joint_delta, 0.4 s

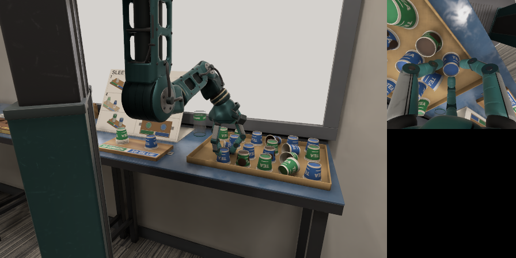R joints -45 -13 115 -37 -87 -114, 301 127 51, 0 0 -100, -91 41 0, 38, tips 0 -28 152, 24 14 151, -23 13 151. Torso joints 745. Base. Camera -27 -532 356, 31 90 -31, 94 -33 -1

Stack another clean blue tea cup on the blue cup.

R487495503500504503480t500506501i496498501m504498501 B500500500
